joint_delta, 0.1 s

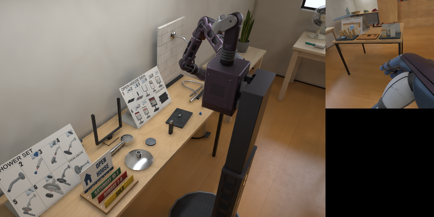R joints -60 142 5 111 -71 81 66, 273 -416 338, -11 -74 -67, -99 13 1, 81, tips 13 -10 103, 18 89 104, 3 90 105, -11 90 102, -24 88 86. Torso joints 837. Base. Camera -250 1063 1161, 41 -71 -58, -86 -52 3

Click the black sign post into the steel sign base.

R501499499500500501498500
